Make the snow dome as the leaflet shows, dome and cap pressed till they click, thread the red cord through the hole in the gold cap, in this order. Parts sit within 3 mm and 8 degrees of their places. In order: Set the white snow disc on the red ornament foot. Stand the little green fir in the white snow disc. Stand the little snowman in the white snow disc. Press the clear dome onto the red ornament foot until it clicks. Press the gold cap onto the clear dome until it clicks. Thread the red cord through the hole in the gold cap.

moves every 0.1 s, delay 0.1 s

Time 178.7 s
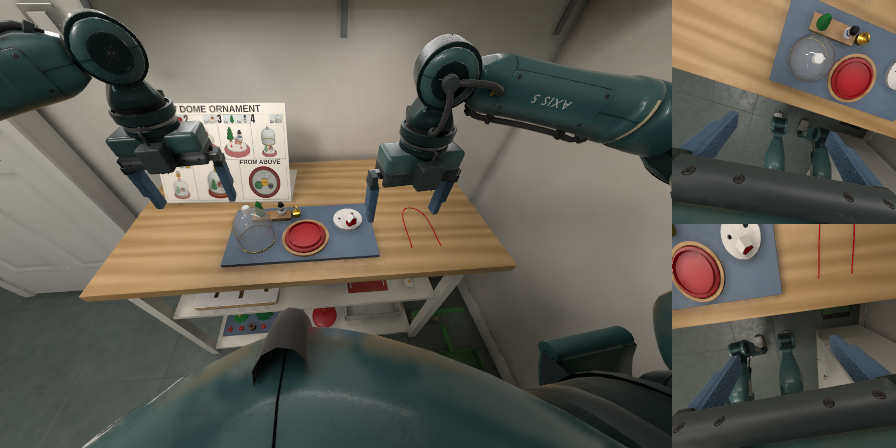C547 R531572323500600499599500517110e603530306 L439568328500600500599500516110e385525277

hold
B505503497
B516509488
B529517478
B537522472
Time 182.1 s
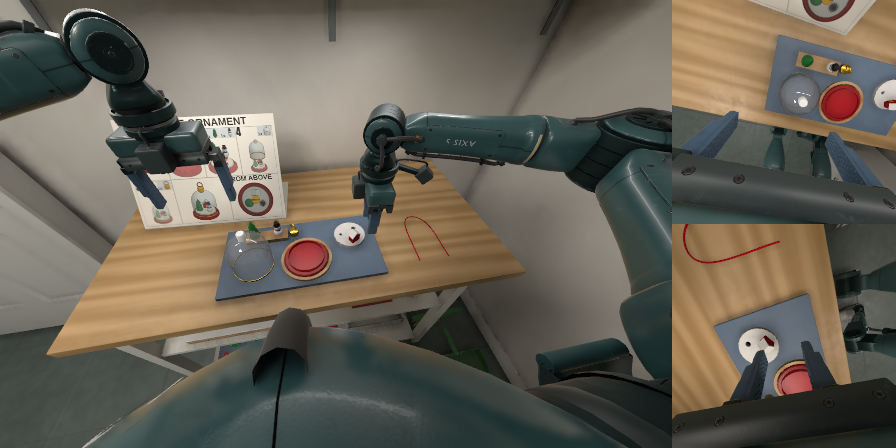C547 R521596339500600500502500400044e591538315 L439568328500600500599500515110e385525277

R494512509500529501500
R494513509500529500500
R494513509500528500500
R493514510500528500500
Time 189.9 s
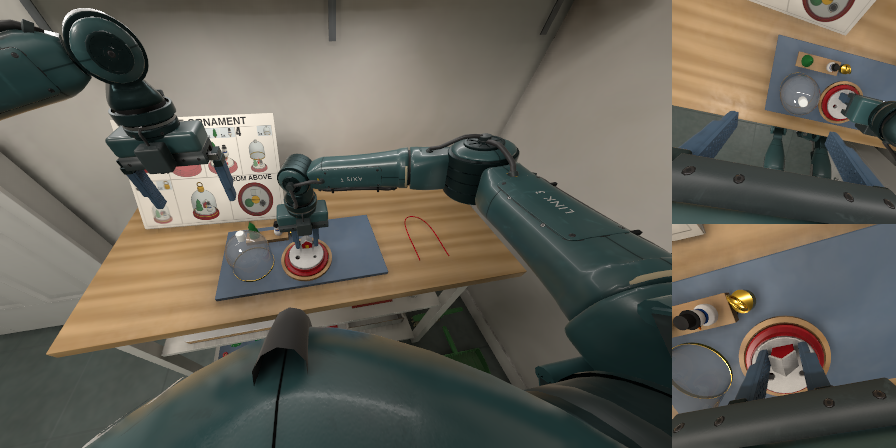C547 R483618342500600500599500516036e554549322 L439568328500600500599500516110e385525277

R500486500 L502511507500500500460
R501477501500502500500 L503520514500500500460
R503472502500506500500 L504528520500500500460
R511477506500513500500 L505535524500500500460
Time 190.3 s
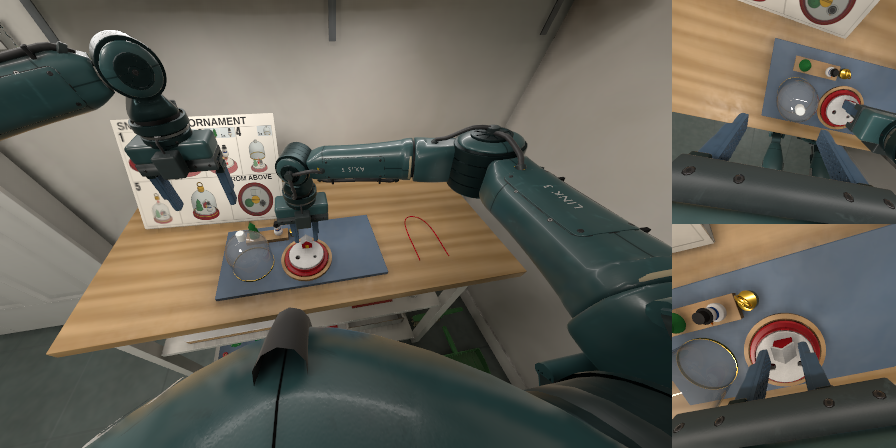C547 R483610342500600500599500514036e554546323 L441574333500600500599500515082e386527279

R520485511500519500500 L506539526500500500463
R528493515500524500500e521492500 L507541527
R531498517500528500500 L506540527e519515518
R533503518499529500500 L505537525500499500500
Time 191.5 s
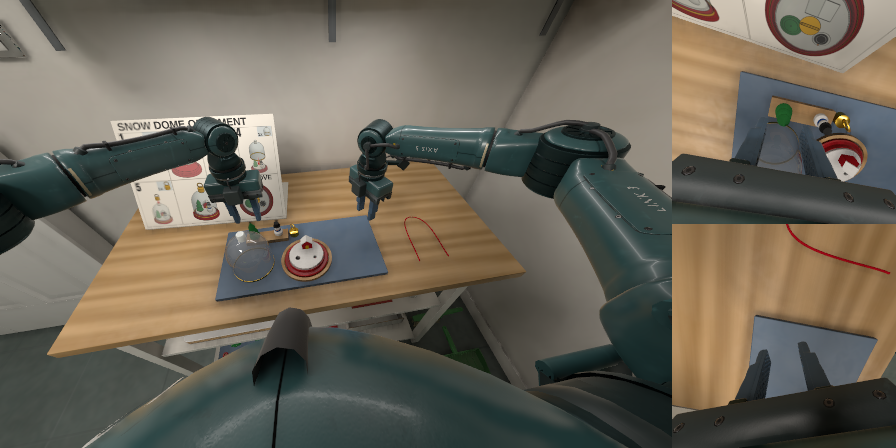C547 R526611365500600500549500413036e583544318 L445605353500600500599500516041e401542292

R517502510501509500500
R508501505
hold
R500500500500500500500
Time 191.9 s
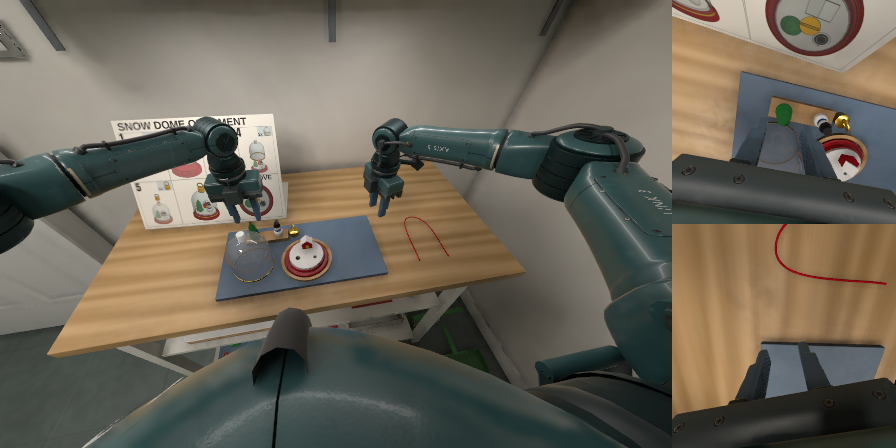C547 R531611367500600500541500409036e585544317 L445605353500600500599500516041e401542292

hold
L500501500
L500506500
L500513500
L500521499
L500526499
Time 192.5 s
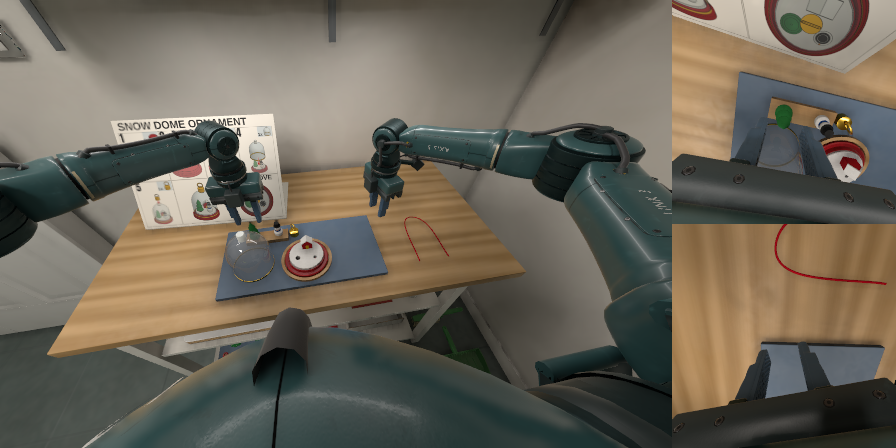C547 R531611367500600500541500409036e585544317 L445607353500600500599500516041e401543292

L500523500
L500516500
L500508500
hold
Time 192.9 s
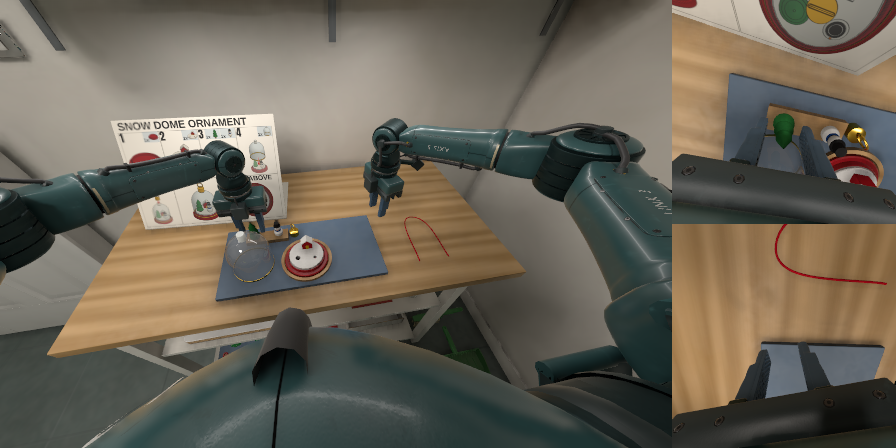C547 R531611367500600500541500409036e585544317 L445617353500600500599500516041e402548292

hold
L500499500500500500460
hold
L500500500
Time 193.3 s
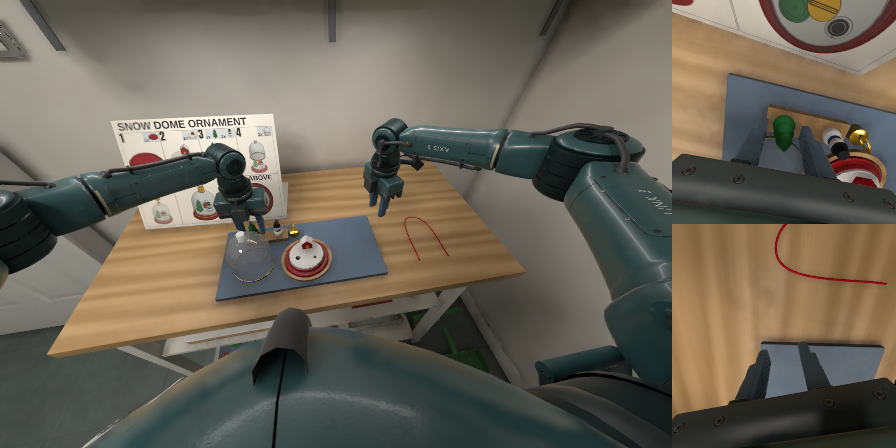C547 R531611367500600500541500409036e585544317 L445617353500600500599500516035e402549292

hold
hold
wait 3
L500494500
L501485500e499490501
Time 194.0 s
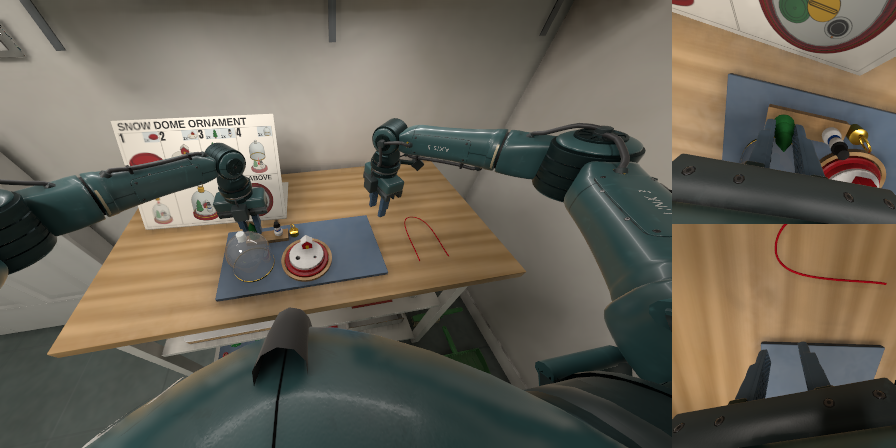C547 R531611367500600500541500409036e585544317 L445617353500600500599500516022e402548292

L502471500e498482501
L504460498
L511458493
L520463488
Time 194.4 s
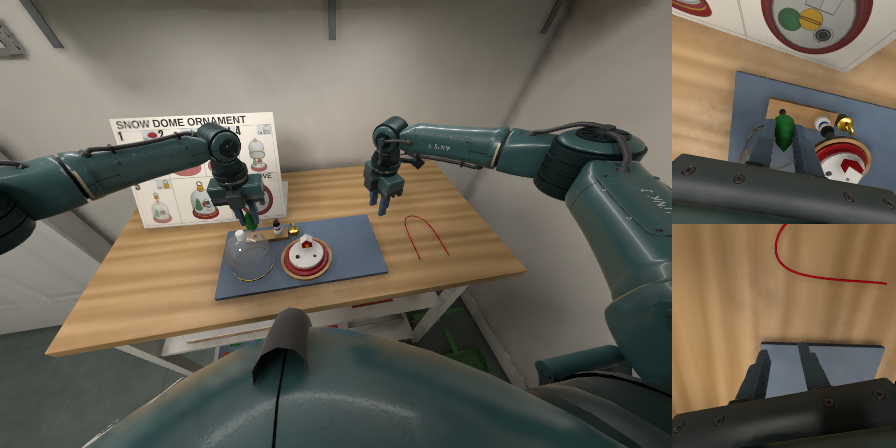C547 R531610367500600500541500409036e585543317 L446605352500600500599500516022e401541292

L531477482
L538492478
L541508475e513500508
L541518475
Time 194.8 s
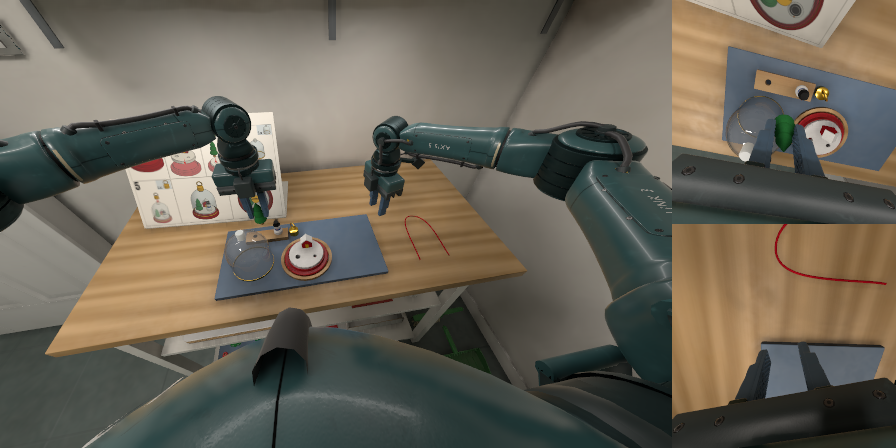C547 R531610367500600500541500409036e585543317 L458594345500600500599500516022e403536293

L537524478
L531526481
L521522487
L511515494
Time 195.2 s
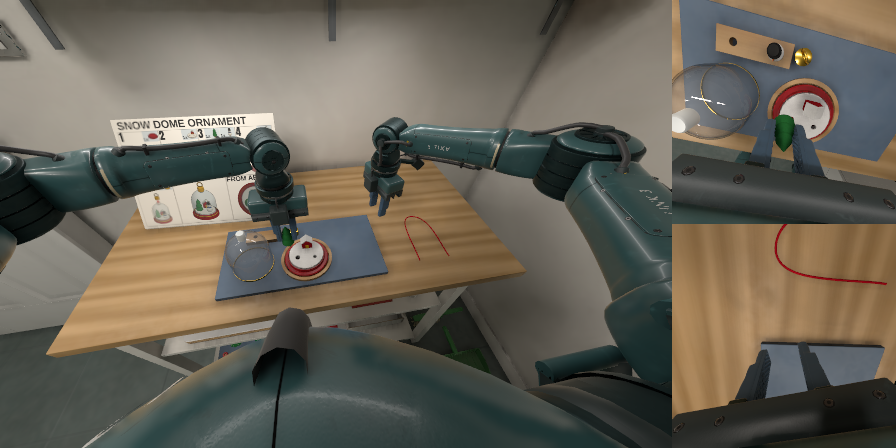C547 R531611367500600500541500409036e585544317 L474604335500600499599500517022e410541297

L505508497
hold
L500500500
hold
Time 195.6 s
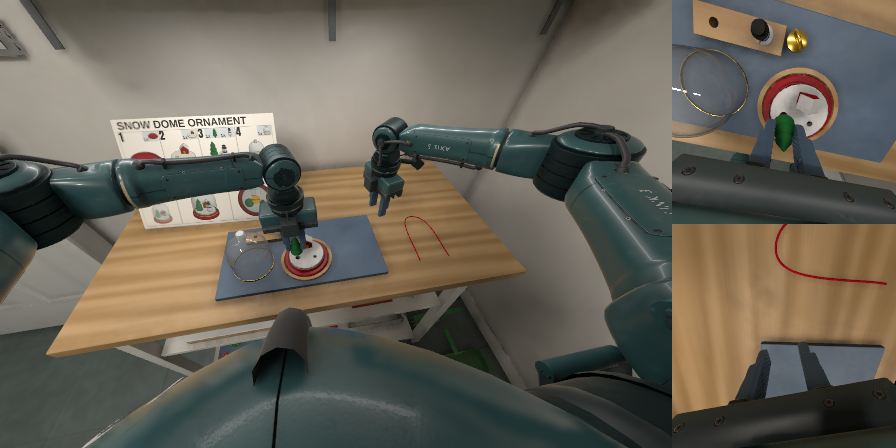C547 R531611367500600500541500409036e585544317 L478608333500600499599500516022e411543298

hold
L500503500
L500507500
L500510500
L500510500
L500509500
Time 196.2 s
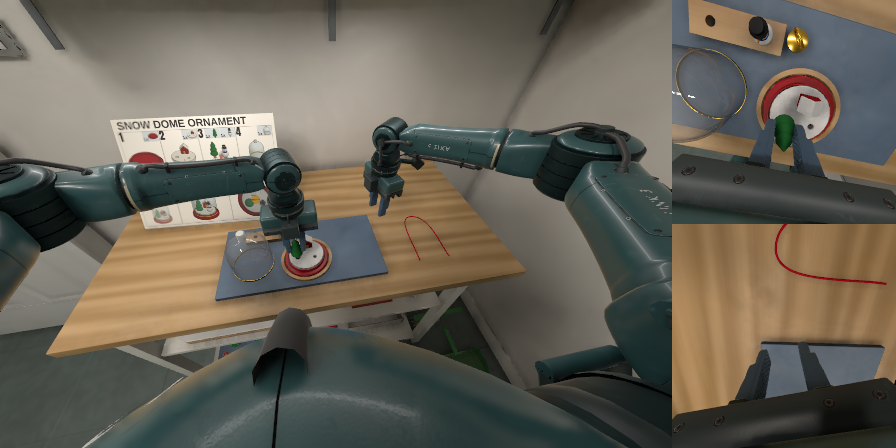C547 R531611367500600500541500409036e585544317 L477611333500600499599500516022e412545298

L500507500
L500504500
hold
hold
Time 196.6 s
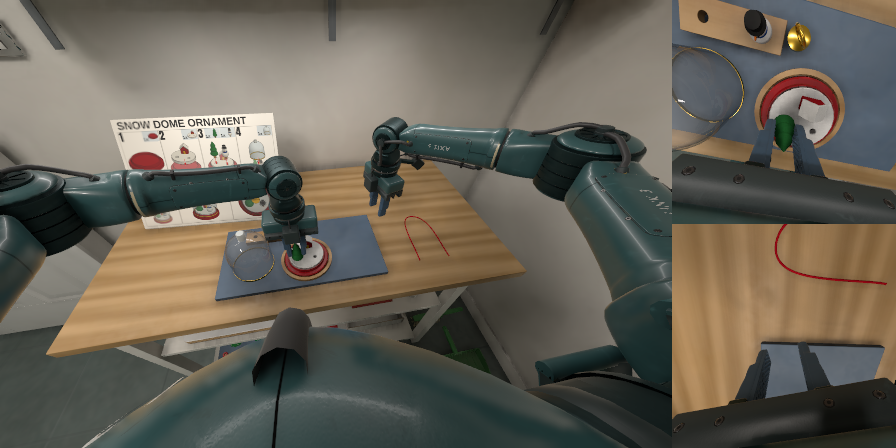C547 R531611367500600500541500409036e585544317 L477614333500600499599500516022e412546298

L500500500500500500511
hold
hold
hold
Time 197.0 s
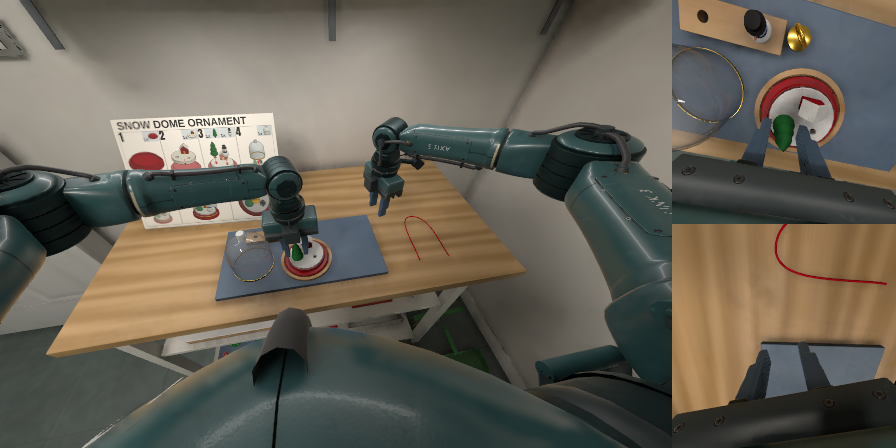C547 R531611367500600500541500409036e585544317 L477614333500600500599500516033e412546298

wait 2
L500494500
L500486500
L499476501e498486500
L498471502e498483500
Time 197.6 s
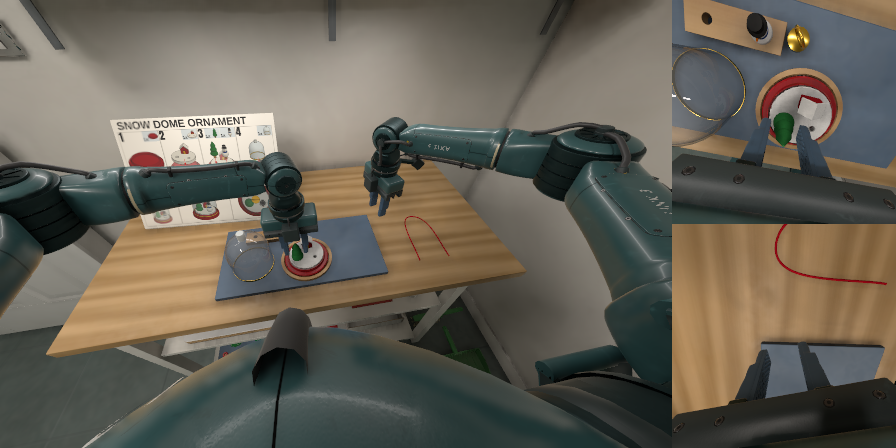C547 R531611367500600500541500409036e585544317 L477611333500600500599500516033e411545298

L494476509e498485500
L488486517500500500493
L480499526
L476508533500501500500
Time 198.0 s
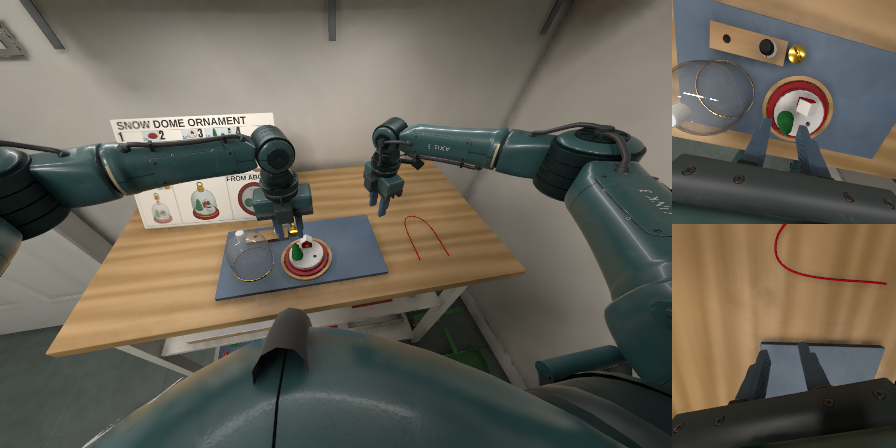C547 R531611367500600500541500409036e585544317 L475601337500600500599500516027e410539297

L474514534
L477514532
L483510523
L489504514
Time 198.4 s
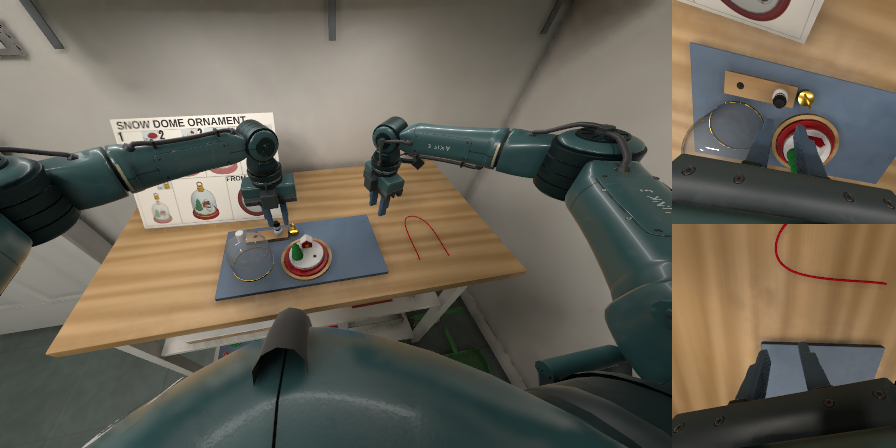C547 R531610367500600500541500409036e585544317 L464606351500600499599500516026e412542298

L495501507
hold
hold
hold
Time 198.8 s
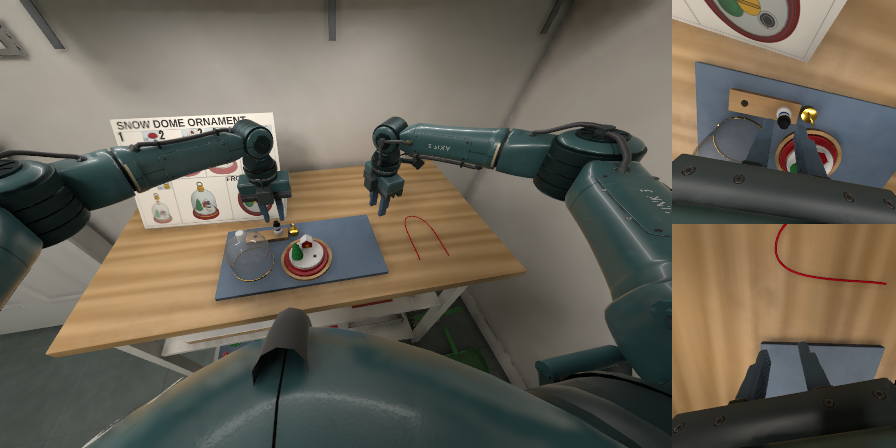C547 R531610367500600500541500409036e585544317 L462607355500600500599500515026e413543298

L500503500
L500508500
L500515500500501500500
L500518500
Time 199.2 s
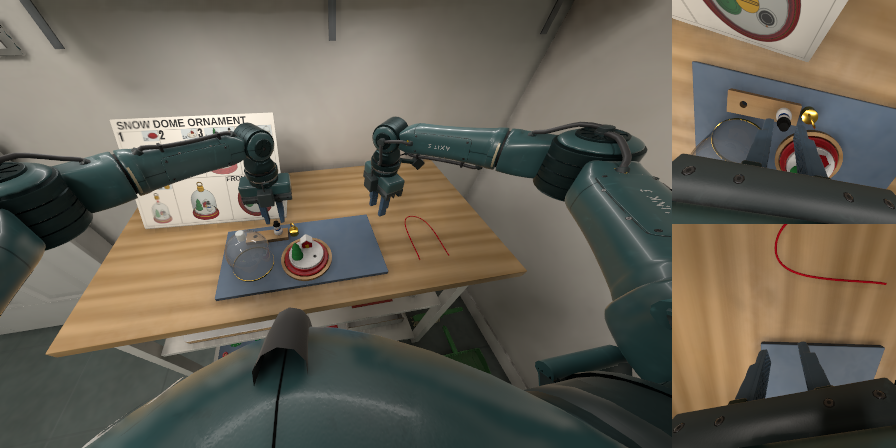C547 R531610367500600500541500409036e585544317 L462609355500600500599500515026e413544298

L500515500
L500511500e502501501
Le502500501
hold
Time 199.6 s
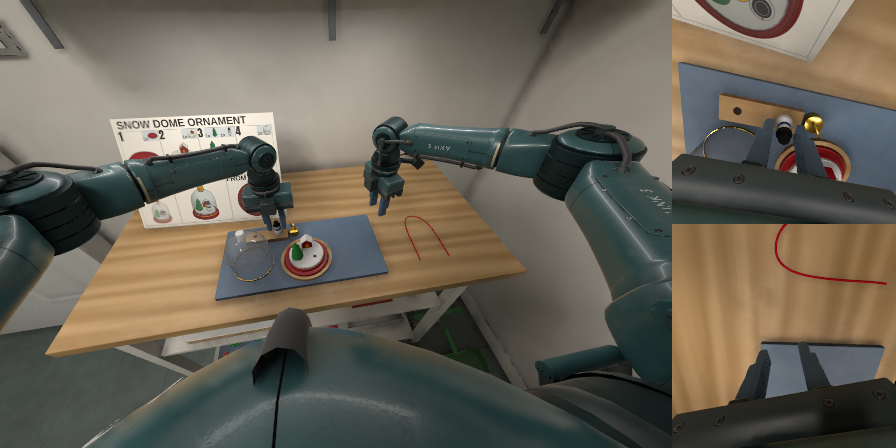C547 R531610367500600500541500409036e585544317 L461615355500600500599500515026e413547298

hold
L500501500500500500474
hold
hold
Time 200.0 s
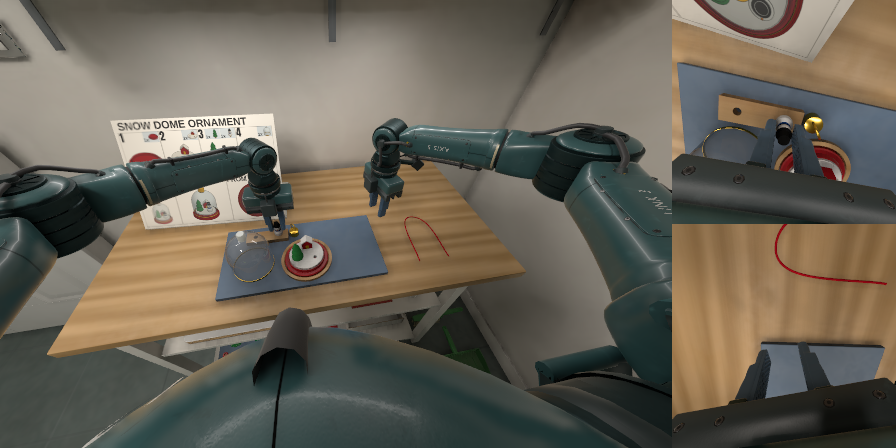C547 R531611367500600500541500409036e585544317 L461616355500600500599500515018e414548298

hold
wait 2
L500493500
L500485500
L500474500
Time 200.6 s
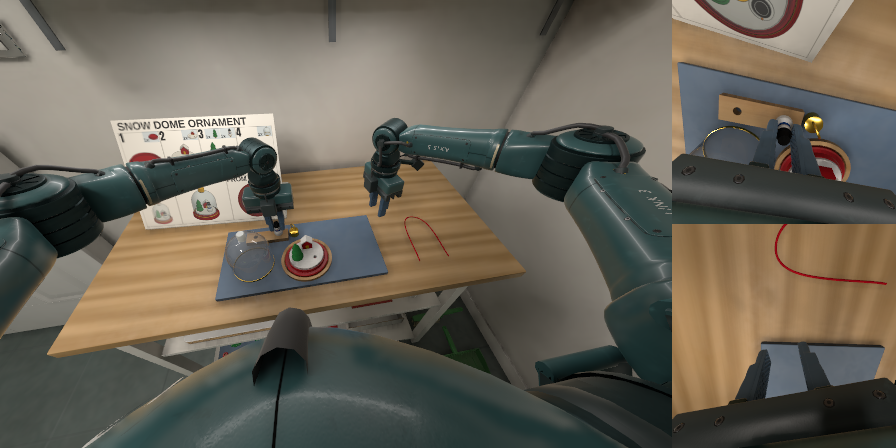C547 R531611367500600500541500409036e585544317 L461614355500600500599500515017e413546298

L503466498
L511463491e498478501
L521466483
L531474476
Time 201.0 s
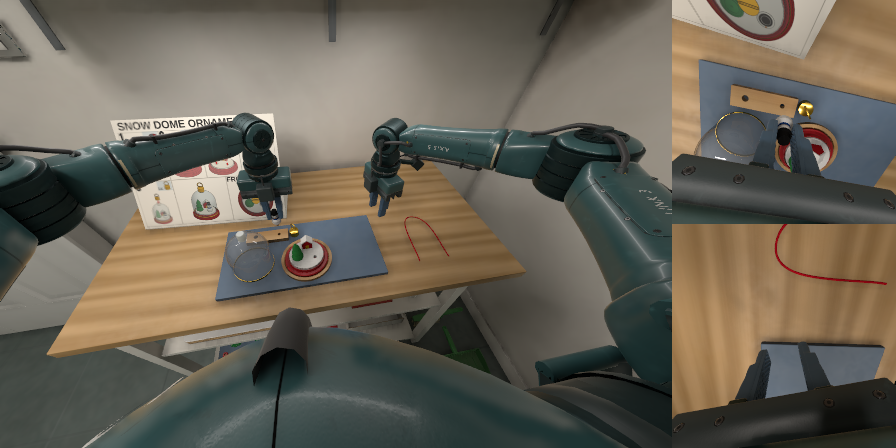C547 R531611367500600500541500409036e585544317 L465599352500600500599500515017e412538298

L538484471
L540497469
L537510470
L529523477
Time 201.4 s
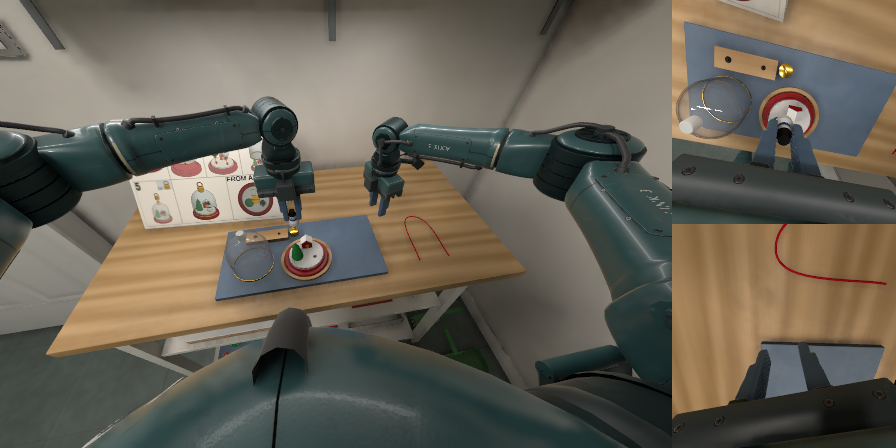C547 R531611367500600500541500409036e585544317 L479594341500600500599500515017e416536300

L520530484500499500500
L511527492e507512502
L504519497e504507501
Le501504500
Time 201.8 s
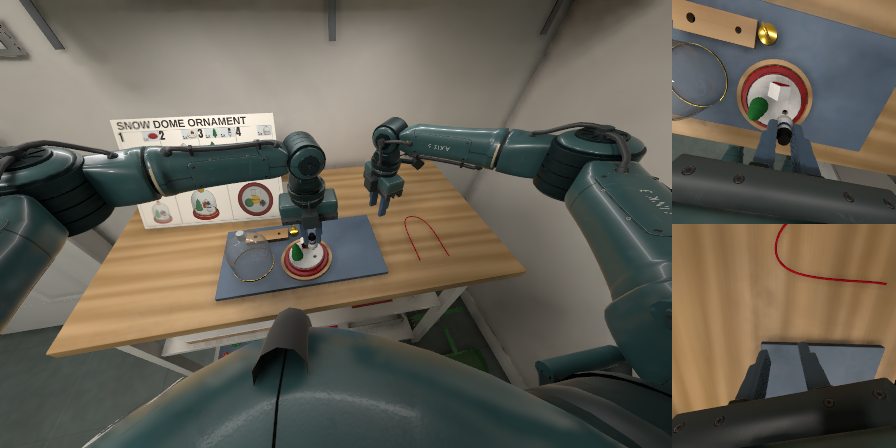C547 R531611367500600500541500409036e585544317 L488605334500600500599500516017e420542301

L500503500
hold
hold
L500503500
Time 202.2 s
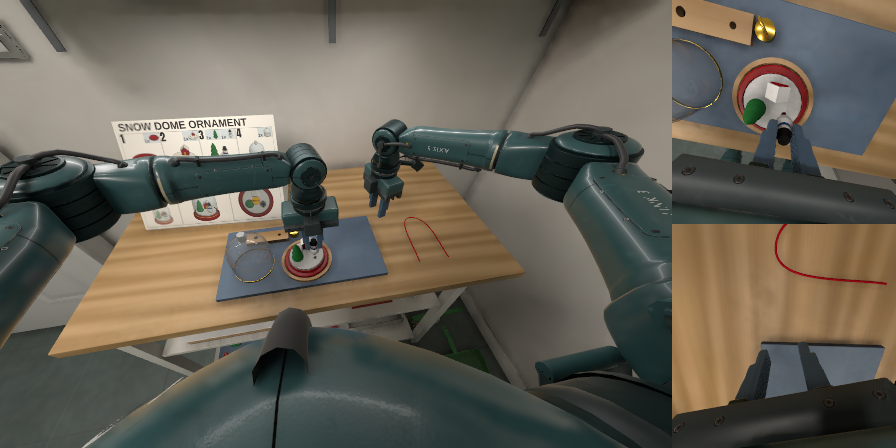C547 R531612367500600500541500409036e585544317 L488608333500600500599500516017e421544301

L500507500
L500509500
L500509500
L500509499
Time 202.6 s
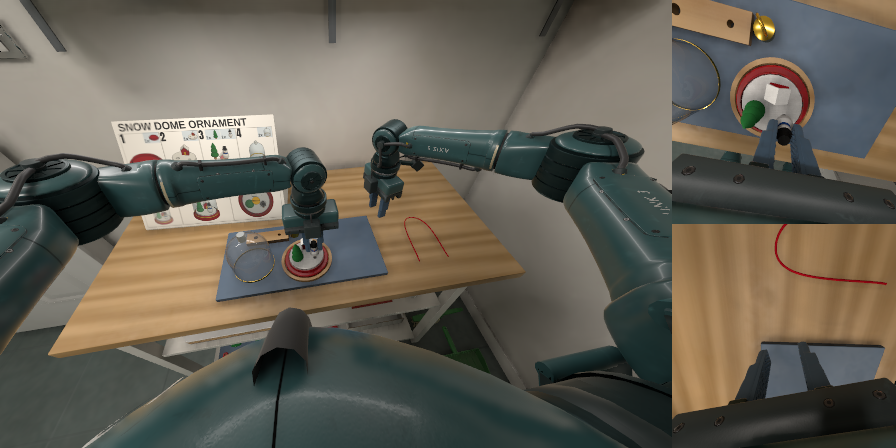C547 R531612367500600500541500409036e585544317 L488611333500600500599500516017e421545301

L500508499
hold
hold
hold
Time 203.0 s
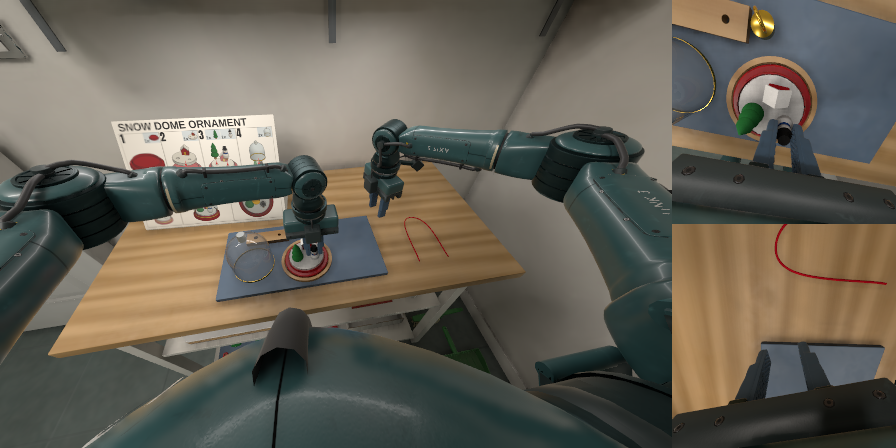C547 R531612367500600500541500409036e585544317 L488614333500600500599500516017e421547301

L500500500500500500511
hold
hold
hold
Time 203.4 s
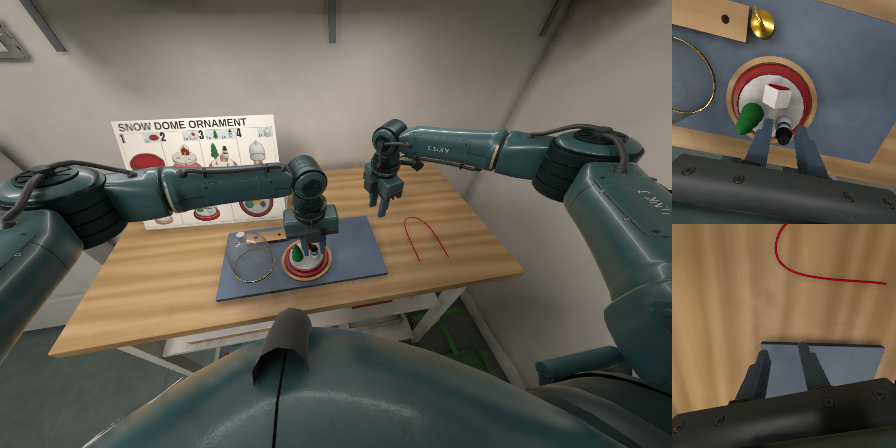C547 R531612367500600500541500409036e585544317 L488614333500600500599500516028e421547301

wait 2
L500494500
L500486501
L499477501e497487500
R499500499 L495472499e493482499
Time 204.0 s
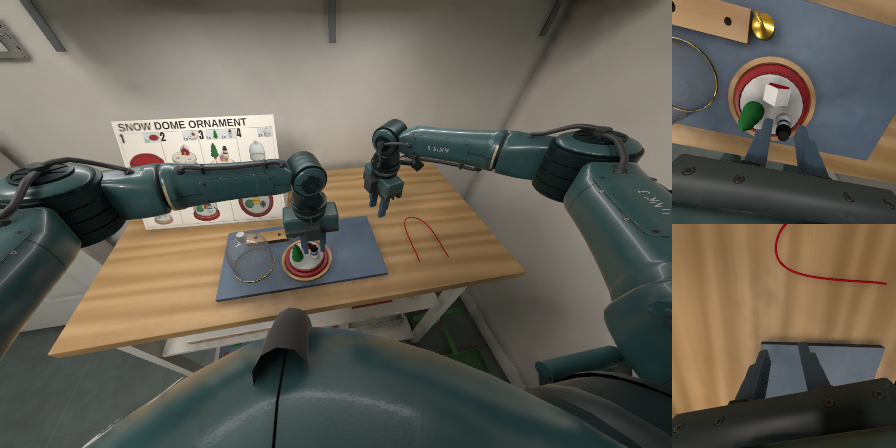C547 R531612367500600500541500409036e585544317 L488611333500600500599500516028e421546301

R494500499 L484471498
R486499498 L470473497499500500508
R473499495 L459477497
R461500493 L453482496500500500500
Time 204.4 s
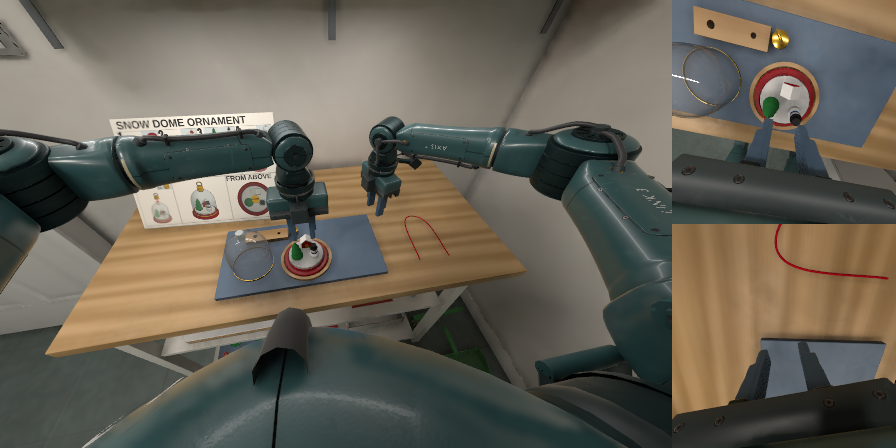C547 R528610367500600500541500409036e583544318 L481597333500600500599500516029e414537299

R454501492 L451485495e462491478
R450500491 L449487494e463490475
R448500490 L449490494
R448500490 L449492495
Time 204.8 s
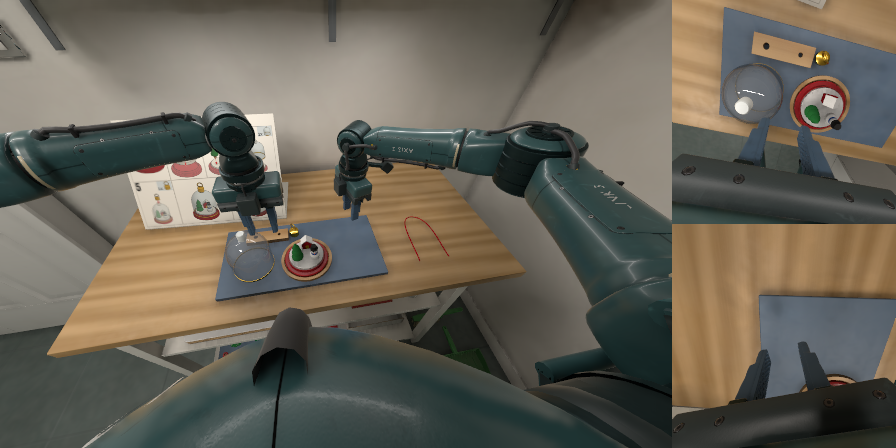C547 R509611364500600500541500409036e570545322 L460591331500600500599500516036e397534289

R448500491 L449493495
R449500491500500501500 L449496495
R452500491 L451500495
R458500493 L458504496
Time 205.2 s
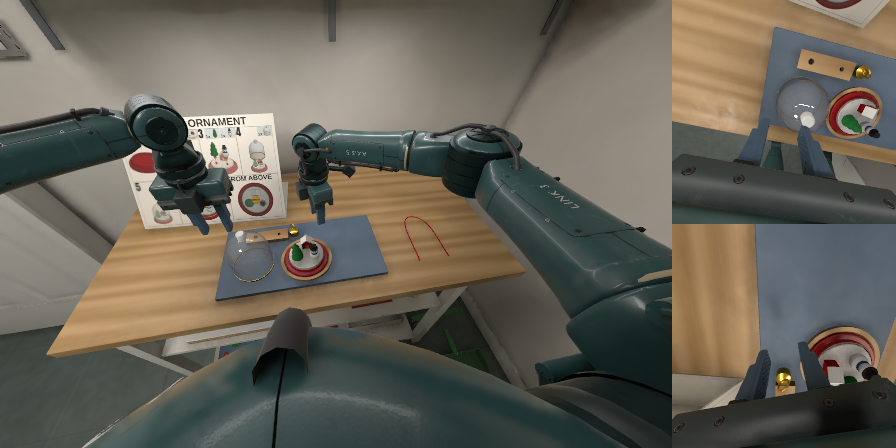C547 R486611360500600500541500409036e550546323 L437588329500600500599500516036e383534276

R469500495 L472507497
R481500497 L485509498500499501500e494501491
R492500499 L494506499e499499498
Le500500500
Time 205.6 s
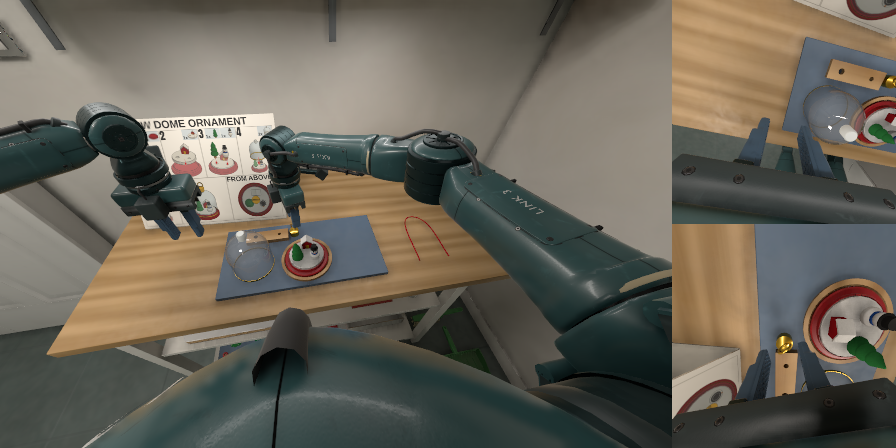C547 R472611358500600500541500409036e537547320 L424591328500600500599500516036e377536268

hold
hold
L500501500
hold
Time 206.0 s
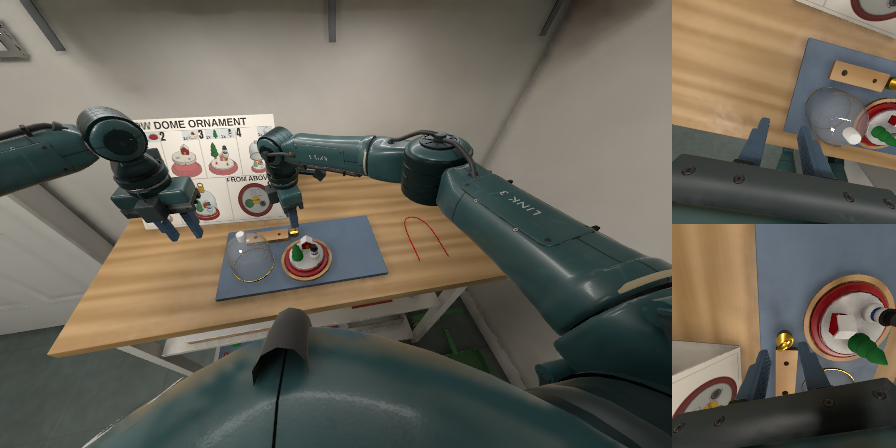C547 R472611358500600500541500409036e536547320 L424591328500600500599500516036e377536268

R500503499
R499509499
R499517499
R499524499
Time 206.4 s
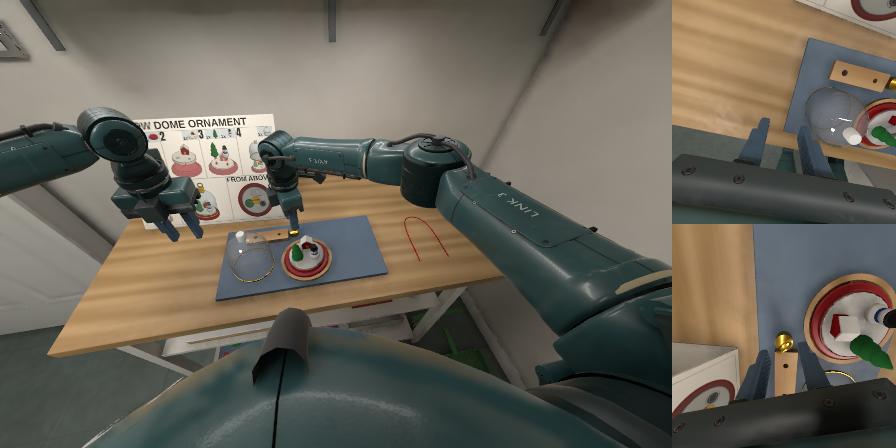C547 R472614357500600500541500409036e536548320 L424592328500600500599500516036e377536268

R499525499
R500520500
R500512500
R500505501
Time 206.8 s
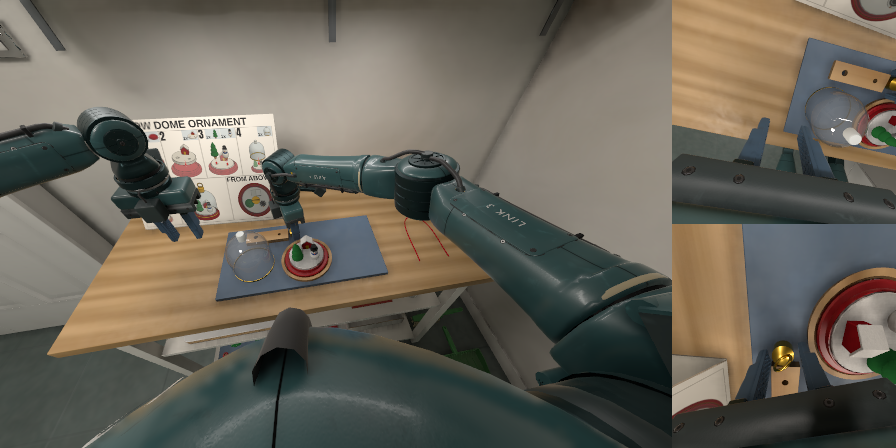C547 R472623357500600500541500409036e534553319 L424592328500600500599500516036e377536268

R500501500
hold
R500500500500500500464
hold
hold
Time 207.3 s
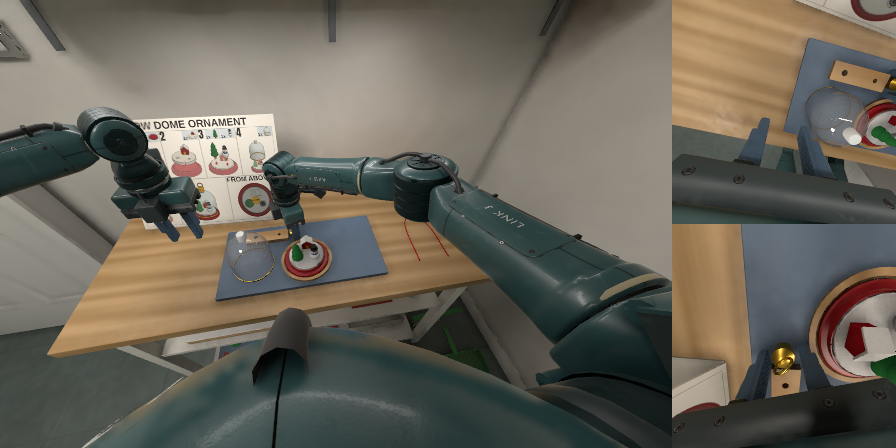C547 R471624357500600500541500409032e534554318 L424592328500600500599500516036e377536268

hold
hold
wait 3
R500494500
R502488499500498500500 L501500500
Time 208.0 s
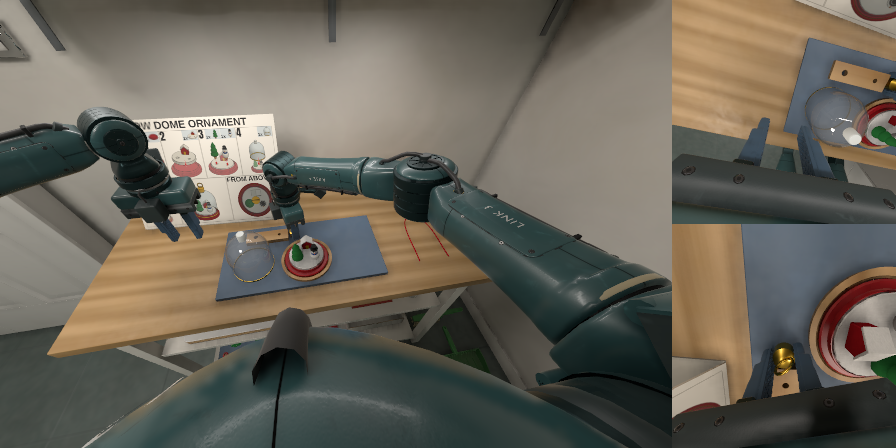C547 R471624357500600500541500409025e534554318 L424592328500600500599500516036e377536268

R511482497500492500500 L506500501
R521478495500486500500 L514500503
R531475492500481500500 L527500505
R537473490500478500500 L537500506e517498523
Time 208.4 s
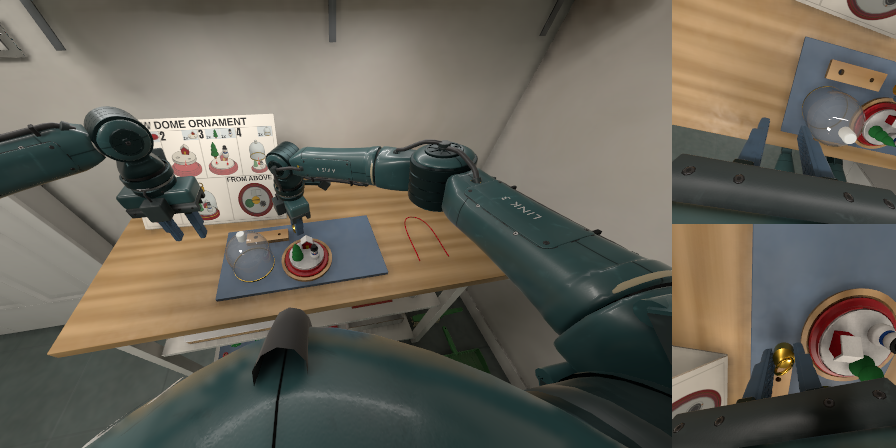C547 R476617356500600501551501414025e542549321 L427592328500600500599500516036e378536270

R540473489499476500500 L541500507e521497526
R541473488499476499500 L540499508e522498525
R541474488499478499500 L530500506e517499518
R542474488500478499500 L519500503e510499510
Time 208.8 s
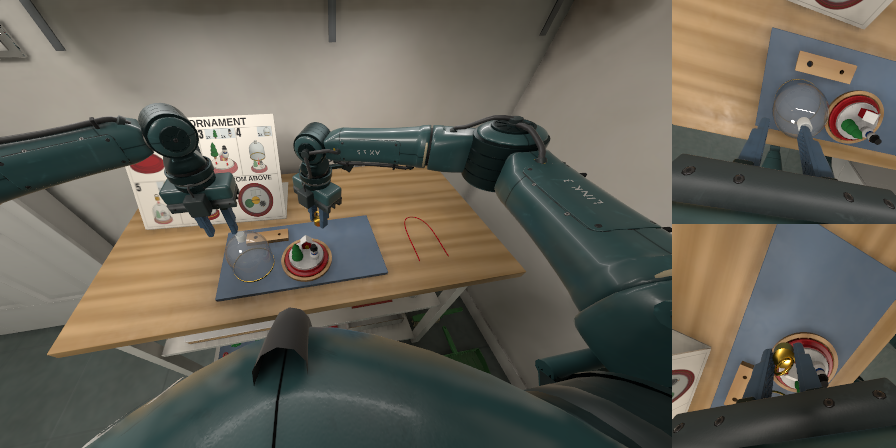C547 R493605351499600501578501437025e562542323 L443592331499600500599501516036e387535281

R542474488500479499500 L508500501
R541474488499481499500
R537476489499484500500
R533479491499487500500 L500500500
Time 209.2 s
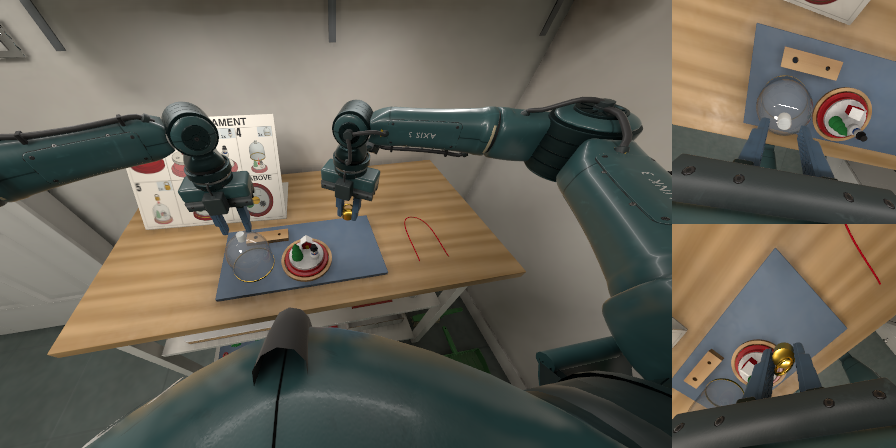C547 R511594345500600501593501464025e581536319 L448592332499600500599501516036e390535284

R524484493499491499500
R515490496500495499500
hold
R502499500
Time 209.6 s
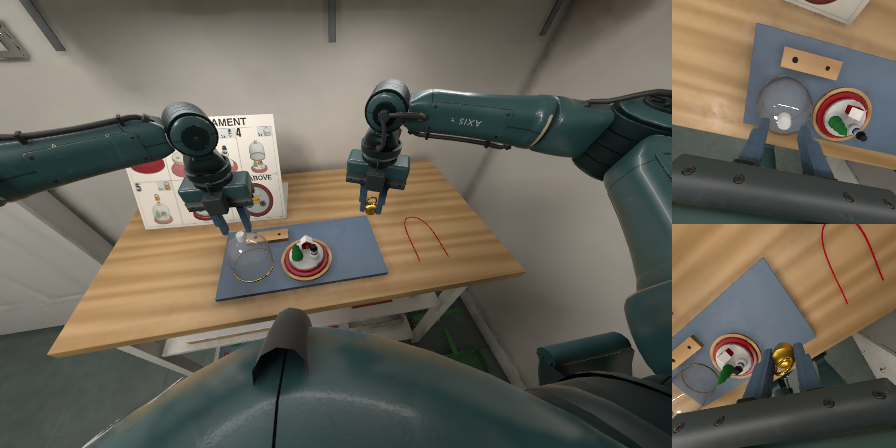C547 R521587342500600500597501478025e591533314 L448592332500600500599500516036e390535284

hold
hold
L500506501
L500513501
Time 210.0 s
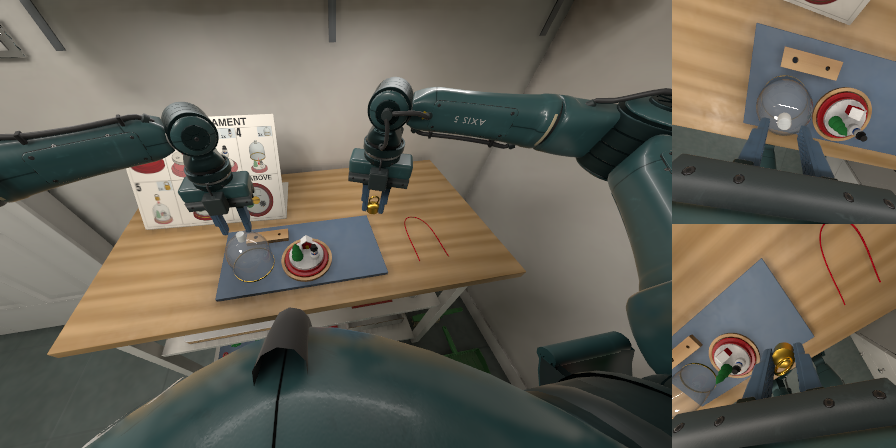C547 R522587342500600500598500478025e592533314 L448592332500600500599500516036e390535284

L500516501
L500514501
L500508500
hold
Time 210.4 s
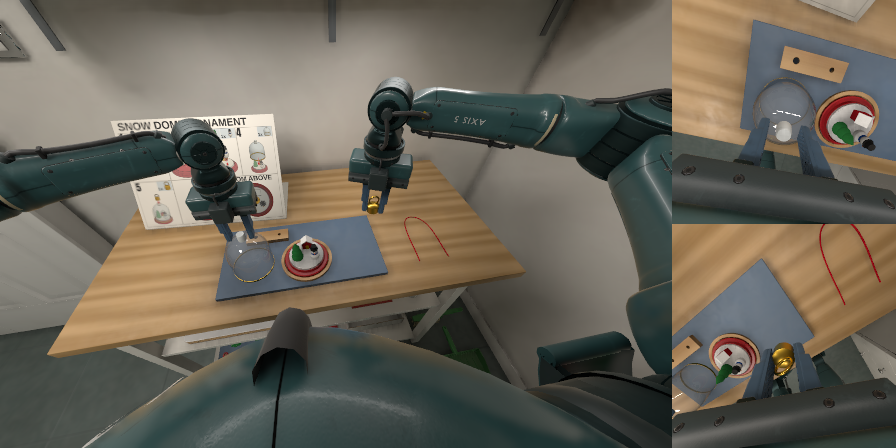C547 R522587342500600500598500478025e592533314 L448598332499600500599501516036e390538284

hold
L500500500500500499464
hold
L500500500500500500500
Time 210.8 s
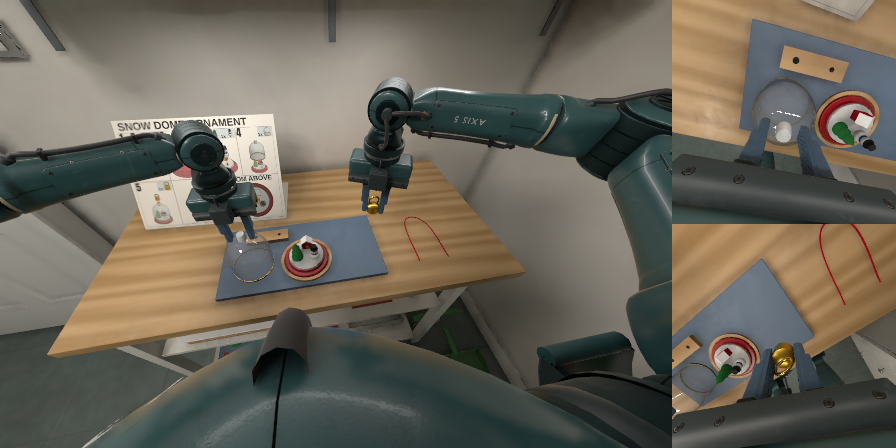C547 R522587342500600500598500478025e592533314 L448598332500600500599500516031e390538284

hold
hold
hold
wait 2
L500494500
